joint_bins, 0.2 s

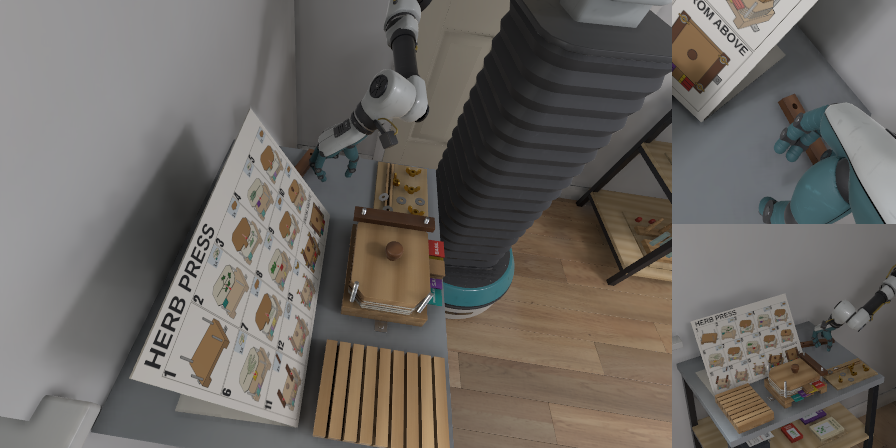R joints -25 48 98 10 -73 99, 265 -560 48, -2 6 -100, 15 -99 -6, 43, tips 15 18 124, 24 76 125, 6 76 125, -10 40 66, -22 39 60. Torso joints 460. Base. Camera 825 -575 608, -59 3 -80, -5 100 8

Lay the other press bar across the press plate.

138 134 104 140 115 158 116 128 128 128 128 128 128 128 128 128 128 128 128 128 128 128 128 128 128 128
